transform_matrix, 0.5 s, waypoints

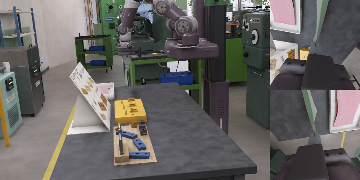R 398 -192 196, -1 0 -100, 100 4 -1, 2. L 392 9 196, 0 0 -100, -100 -3 0, 2. Base. Camera 400 1869 506, -2 -97 -24, -100 4 -6
right matrix: -0.036 0.999 -0.009 0.398 0.999 0.036 0.002 -0.192 0.002 -0.009 -1.000 0.196; gripper: 0.002
left matrix: 0.034 -0.999 0.001 0.392 -0.999 -0.034 0.002 0.009 -0.002 -0.001 -1.000 0.196; gripper: 0.002
base: 0.000 0.000 0.000

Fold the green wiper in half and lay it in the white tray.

right matrix: -0.037 0.999 -0.010 0.399 0.999 0.037 0.002 -0.193 0.003 -0.010 -1.000 0.195; gripper: 0.001
left matrix: 0.034 -0.999 0.000 0.393 -0.999 -0.034 0.002 0.007 -0.002 0.000 -1.000 0.196; gripper: 0.000
